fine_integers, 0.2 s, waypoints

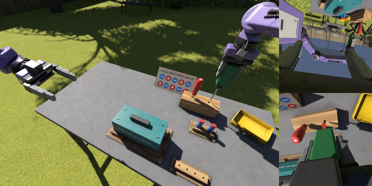R 572 -343 247, -1 1 -100, -41 -91 0, 46. L 437 284 282, -24 -92 -31, 97 -26 0, 94. Base. Head 3 45. Camera 131 4 571, 70 3 -71, 5 -100 0
57178,-34255,24672,-30700,6520,155,4612,43658,28350,28155,16553,12731,-12026,9400,0,0,0,479,7933

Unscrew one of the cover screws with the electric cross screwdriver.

57209,-34227,24823,-30758,6526,-12,3608,43634,28317,28110,16563,12961,-12015,9400,82,0,1,482,7933
